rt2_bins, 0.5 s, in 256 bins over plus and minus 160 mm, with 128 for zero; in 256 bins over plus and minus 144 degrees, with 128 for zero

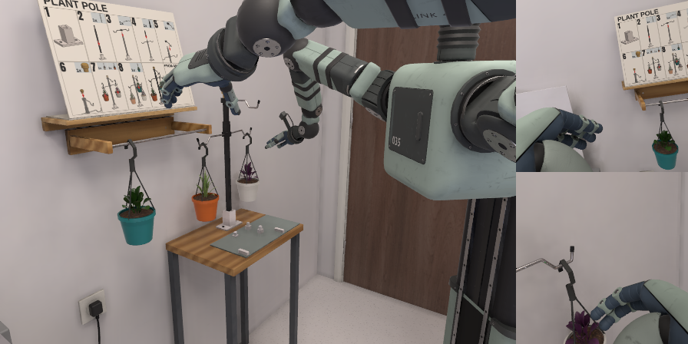R 292 -728 1062, 80 -28 -53, -33 -95 0, 36, tips 13 15 104, 20 63 105, 5 64 105, -8 34 56. L 494 62 1288, -4 -70 -72, -92 30 -24, 81, tips 13 10 103, 18 -89 104, 3 -89 105, -11 -90 102. Base. Camera 472 656 1333, -10 -96 -26, -99 10 -1

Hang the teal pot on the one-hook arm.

0 183 200 130 128 127 129 140 128 128 128 128 128 128 128 128 128 128 128 128 128 128 128 128 128 128 0 128 128 128 128 128 128 128 128 128 128 128 128 128 128 128
